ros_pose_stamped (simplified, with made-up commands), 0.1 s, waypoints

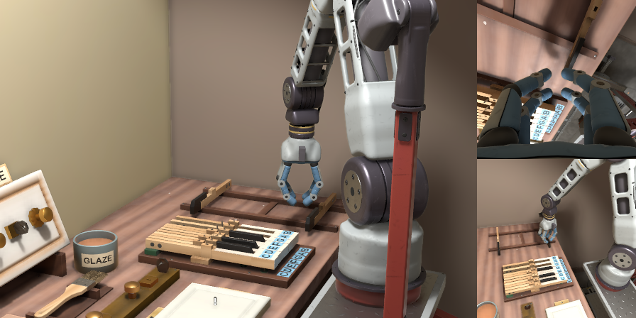R 560 -316 97, 1 0 -100, -93 -37 -1, 14, tips 19 -15 146, 18 15 146, -18 15 146, -18 -15 146. Camera 11 1376 708, 37 -89 -28, -92 -39 1
pose: {position: {x: 0.5596, y: -0.3157, z: 0.0967}, orientation: {x: -0.827, y: 0.562, z: -0.002, w: 0.003}}
gripper: {position: 0.0141}
thumb: {thumb_x: 0.0186, thumb_y: -0.0147, thumb_z: 0.1461}
index: {index_x: 0.0184, index_y: 0.0155, index_z: 0.1462}
middle: {middle_x: -0.0184, middle_y: 0.0152, middle_z: 0.1463}
ring: {ring_x: -0.0184, ring_y: -0.0149, ring_z: 0.1462}

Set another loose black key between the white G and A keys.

pose: {position: {x: 0.5393, y: -0.3665, z: 0.0822}, orientation: {x: -0.722, y: 0.692, z: 0.001, w: -0.001}}
gripper: {position: 0.0142}
thumb: {thumb_x: 0.0187, thumb_y: -0.0150, thumb_z: 0.1456}
index: {index_x: 0.0184, index_y: 0.0158, index_z: 0.1460}
middle: {middle_x: -0.0184, middle_y: 0.0150, middle_z: 0.1460}
ring: {ring_x: -0.0184, ring_y: -0.0147, ring_z: 0.1459}
